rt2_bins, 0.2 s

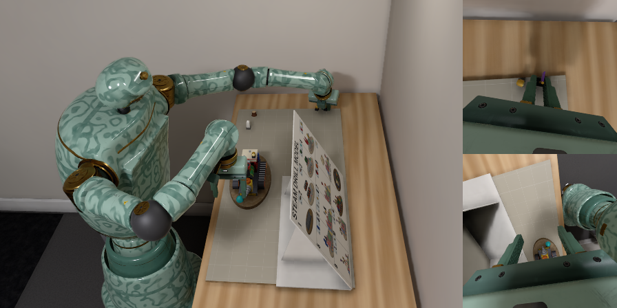R 454 -98 209, 0 0 -100, -98 -18 0, 70. L 617 625 26, 3 50 -87, 100 -8 -1, 15. Base. Camera 835 -980 1152, -29 71 -64, 95 30 -10

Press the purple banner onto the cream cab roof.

0 128 128 128 128 128 128 93 126 124 145 128 128 128 255 128 128 128
